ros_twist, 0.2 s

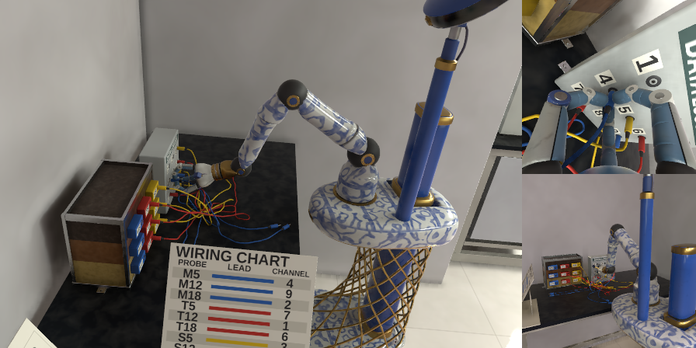R 707 -106 109, 93 -17 -33, 1 -88 48, 9, tips 0 -10 131, 13 7 132, -11 6 132. Base. Camera 677 1334 990, -17 -85 -50, -99 15 7

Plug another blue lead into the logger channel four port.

twist: {linear: {x: 0.035, y: -0.007, z: 0.000}, angular: {x: 0.00, y: 0.00, z: 0.00}}
gripper: {position: 0.000}
thumb: {thumb_x: 0.000, thumb_y: 0.000, thumb_z: 0.000}
index: {index_x: -0.003, index_y: 0.000, index_z: -0.005}
middle: {middle_x: 0.000, middle_y: 0.000, middle_z: 0.000}
cmd_vel: {linear: {x: -0.002, y: 0.001}, angular: {z: 0.00}}
